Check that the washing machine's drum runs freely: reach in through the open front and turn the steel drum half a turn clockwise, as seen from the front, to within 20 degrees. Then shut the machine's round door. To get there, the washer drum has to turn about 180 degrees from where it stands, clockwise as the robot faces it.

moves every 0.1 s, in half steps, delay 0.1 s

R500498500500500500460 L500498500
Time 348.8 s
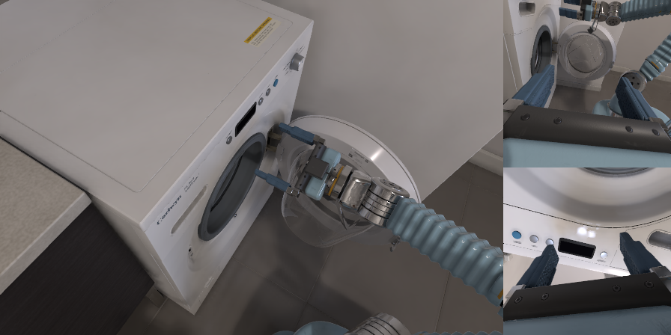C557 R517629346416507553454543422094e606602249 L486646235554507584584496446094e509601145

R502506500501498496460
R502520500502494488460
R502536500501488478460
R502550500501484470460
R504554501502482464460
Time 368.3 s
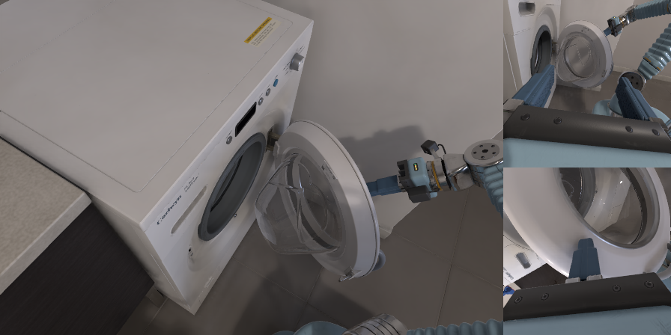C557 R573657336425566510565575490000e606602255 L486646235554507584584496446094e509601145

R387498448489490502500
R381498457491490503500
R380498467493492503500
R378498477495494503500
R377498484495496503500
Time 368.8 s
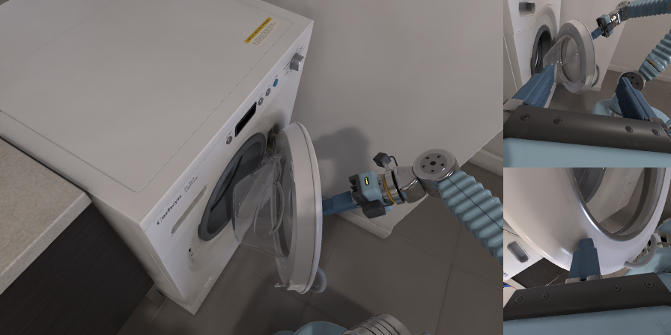C557 R546658326424565499565575490000e606602249 L486646235554507584584496446094e509601145

R379496495497498506500
R386496504
R401496511499498504500
R415496513499500504500
R435496512
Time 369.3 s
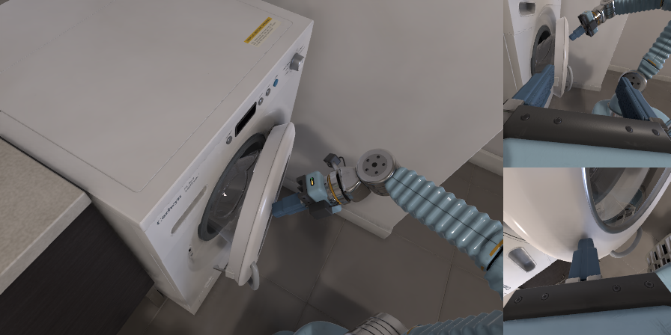C557 R520658325423564496564576490000e602600258 L486646235554507584584496446094e509601145

R452496511
R466496509
R474496508
R479496507502500502500
R481496505
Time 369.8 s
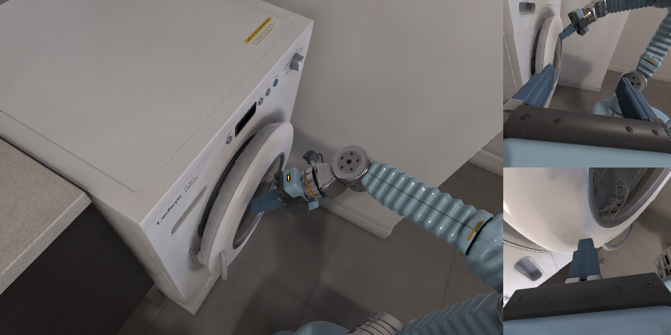C557 R510658327423563497563577489000e599600265 L486646235554507584584496446094e509601145

R488496502
R494496501500500502500
hold
hold
R502498498
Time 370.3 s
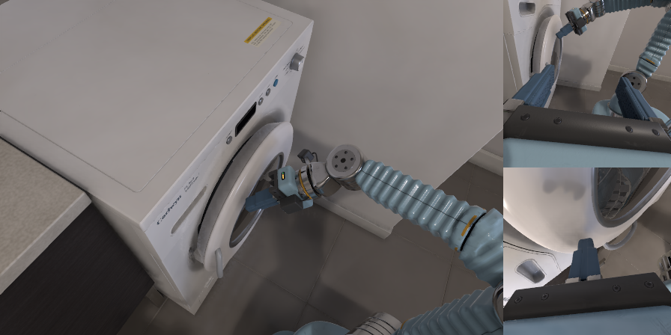C557 R507658328422562497562578489000e598599268 L486646235554507584584496446094e509601145

R509492493
R522484487
R540470476500500500528
R558456465e523506431
R572446457500500500540e525510417
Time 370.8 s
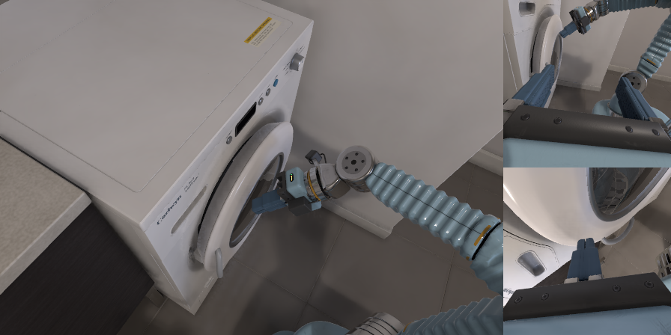C557 R512655325422562497562578489008e600600264 L486646235554507584584496446094e509601145

R577444451500500500540
R570450456500500500540
R556458464500500500540
R536472477500498498536
R518484489
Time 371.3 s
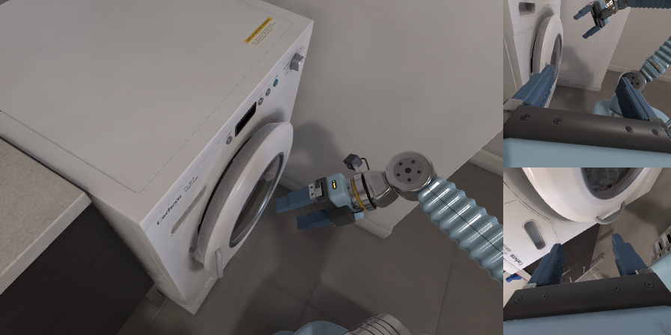C557 R527644316422562498562578490080e606603245 L486646235554507584584496446094e509601145

hold
R500498498498500500500
hold
hold
hold
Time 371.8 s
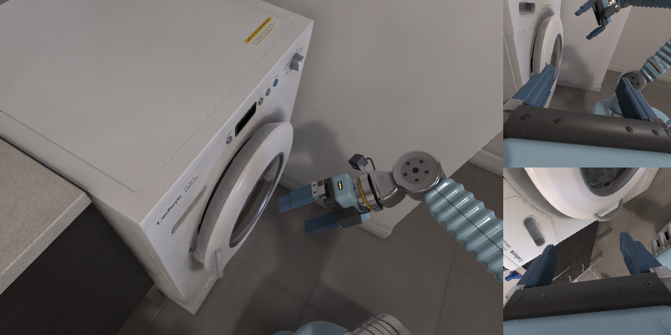C557 R529643315422563497563577489094e607604244 L486646235554507584584496446094e509601145

hold
R502496500
hold
hold
R500498500
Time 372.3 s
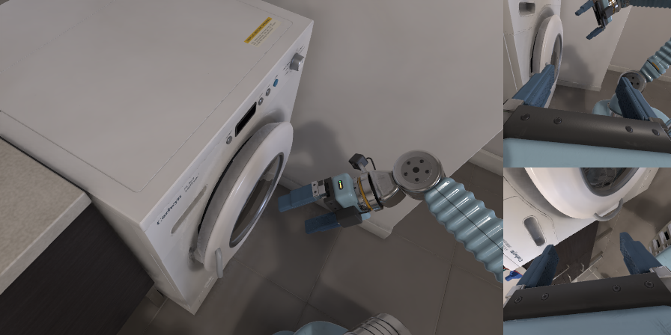C557 R529643315422563497563577489094e607604244 L486646235554507584584496446094e509601145

hold
hold
hold
hold
hold
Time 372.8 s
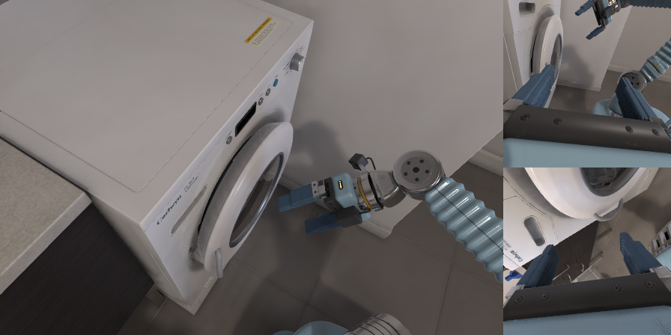C557 R529643315422563497563577489094e607604244 L486646235554507584584496446094e509601145

done
